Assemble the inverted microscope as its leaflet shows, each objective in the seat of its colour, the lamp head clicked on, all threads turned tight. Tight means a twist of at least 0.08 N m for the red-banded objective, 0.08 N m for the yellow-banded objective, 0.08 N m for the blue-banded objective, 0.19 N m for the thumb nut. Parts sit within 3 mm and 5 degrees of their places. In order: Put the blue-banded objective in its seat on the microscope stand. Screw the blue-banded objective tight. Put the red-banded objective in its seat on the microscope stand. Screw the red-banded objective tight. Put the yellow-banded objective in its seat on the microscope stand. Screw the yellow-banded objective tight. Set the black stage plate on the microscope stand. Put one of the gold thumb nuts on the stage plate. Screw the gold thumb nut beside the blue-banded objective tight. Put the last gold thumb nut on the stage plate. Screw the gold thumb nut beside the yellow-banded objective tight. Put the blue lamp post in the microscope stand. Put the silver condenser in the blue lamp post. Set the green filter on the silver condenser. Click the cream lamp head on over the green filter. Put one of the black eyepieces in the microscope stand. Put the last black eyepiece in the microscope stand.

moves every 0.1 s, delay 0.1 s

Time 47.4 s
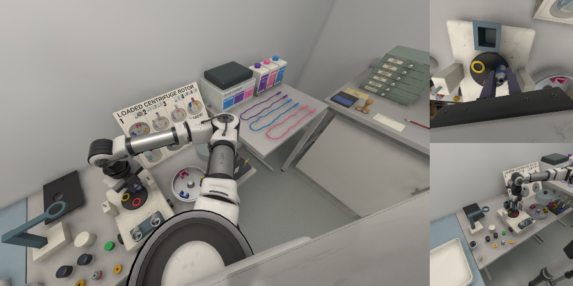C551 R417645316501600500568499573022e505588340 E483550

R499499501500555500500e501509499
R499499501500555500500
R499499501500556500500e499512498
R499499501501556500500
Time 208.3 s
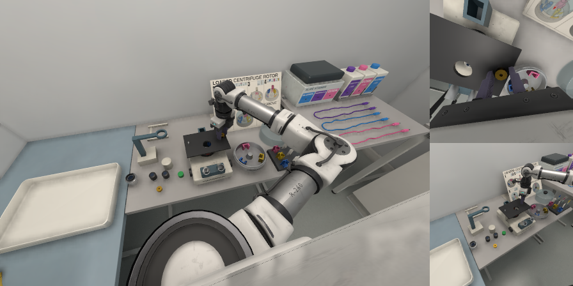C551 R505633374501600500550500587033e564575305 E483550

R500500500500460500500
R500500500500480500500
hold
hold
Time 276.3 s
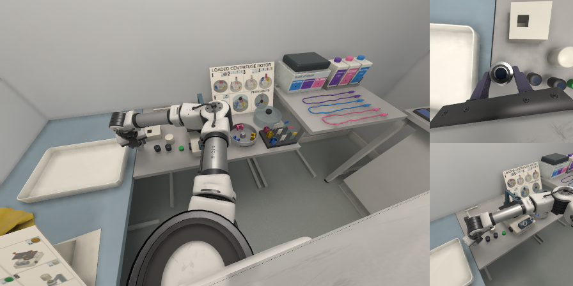C551 R402644375482593532587500550048e501574341 E483550

R534462510500506500500
R536464511500506499500
R537465511500506499500
R538466511500507500500
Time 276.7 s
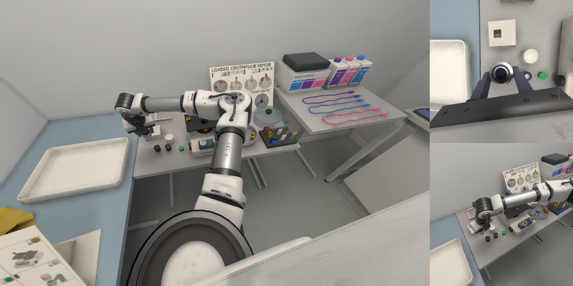C551 R417628380486593533591499541048e514564338 E483550

R538466512500507500500
R539467512499507500500
R538467513500508500500
R538467513500508500500
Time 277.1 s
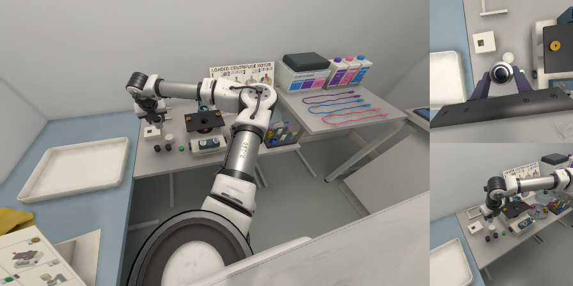C551 R432616384488593534595500532048e523559334 E483550

R539467513500507500500
R540468513500507500500
R540469513501507500500
R540471513501507500500
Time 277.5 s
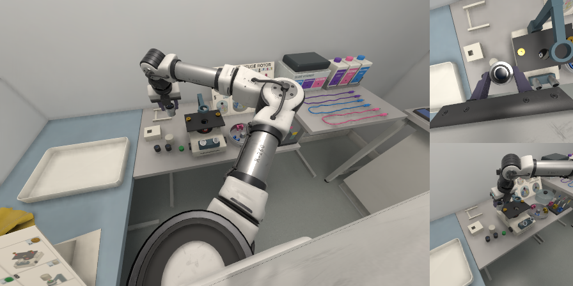C551 R449601390492593535598500522048e533552328 E483550

R542475515501506500500
R545480516500506500500
R546491517500506500500
R546505516501506500500
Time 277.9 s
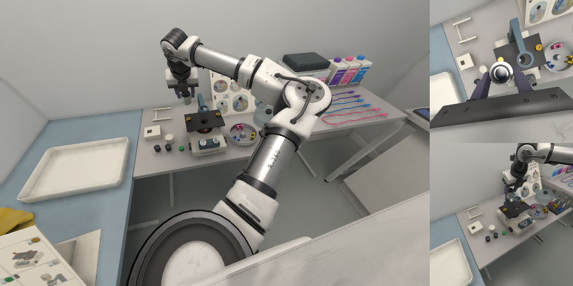C551 R471592398495593537599500511048e544548320 E483550

R539515514501505500500
R526520509501503500500
R513518505500502500500
R505513502
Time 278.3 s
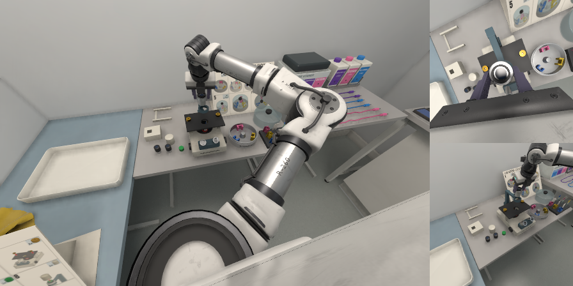C551 R482598402497593538600501506048e549552317 E483550

R501507501
hold
R499500499
hold
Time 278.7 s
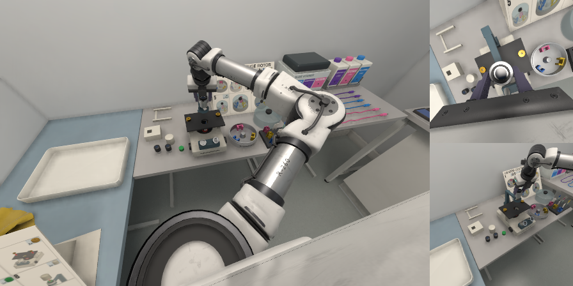C551 R483601402497593537600500506048e550554317 E483550

hold
R500502501
R499505501500500499500
R499506500
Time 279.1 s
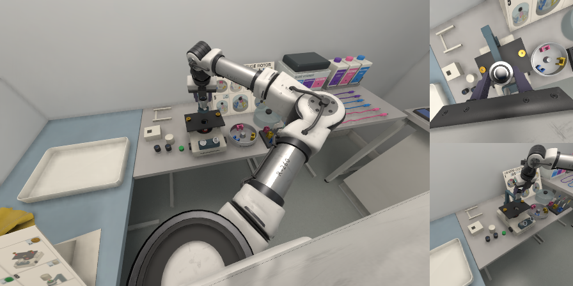C551 R483602402498593537600500506048e549554317 E483550

R499504500
hold
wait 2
R501500500
hold
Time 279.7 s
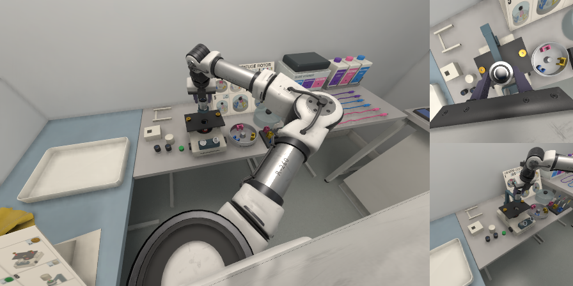C551 R483603402498593537600500506048e549554317 E483550

R501501500501500499500
R500502500
R500503500500500500500
R500504500
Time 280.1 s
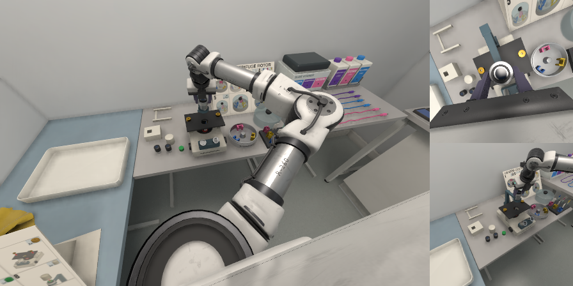C551 R483604402499592538600499506048e549554317 E483550

R500505500
R500505500
R500505500
R500505500
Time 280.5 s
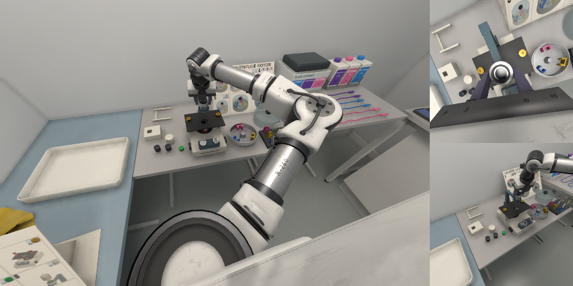C551 R483606402499593538600499506048e550556317 E483550

R500505500
R500505500
R500505500
R500505500
